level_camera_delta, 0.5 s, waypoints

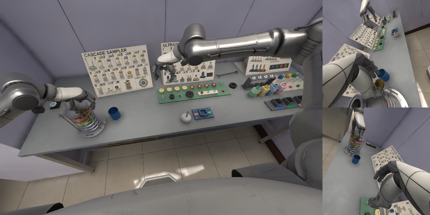R 13 411 482, 0 100 0, -93 0 36, 57, tips 13 14 134, 25 88 136, 7 88 135, -11 44 71. L -359 475 337, 0 100 -1, -74 0 -67, 36, tips 14 -21 135, 25 -73 135, 7 -73 135, -11 -43 71. Base. Camera 1483, 0 81 59, 100 0 0

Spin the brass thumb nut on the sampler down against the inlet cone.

R500500500500500500499t500500500i500500500m500499500r500500500 L504500478501500500493t501492499i500500500m500499500r500500500 B500500499
